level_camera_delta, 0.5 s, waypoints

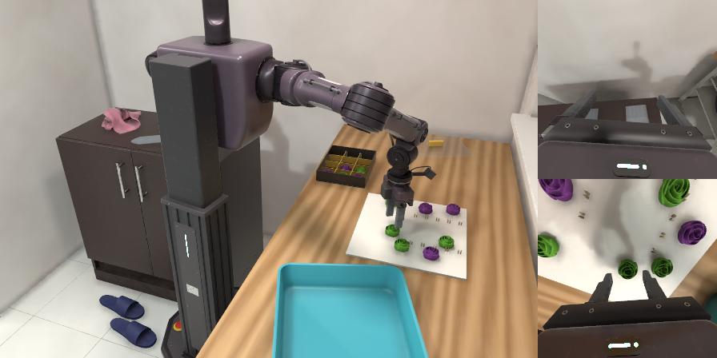R 354 744 1104, 0 100 0, 16 0 -99, 54. L -175 576 1886, 22 66 72, 88 18 -44, 110. Base. Camera 809, -1 48 88, 100 2 0

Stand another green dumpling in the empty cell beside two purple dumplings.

R500534500500500500497 L500500500 B500500500
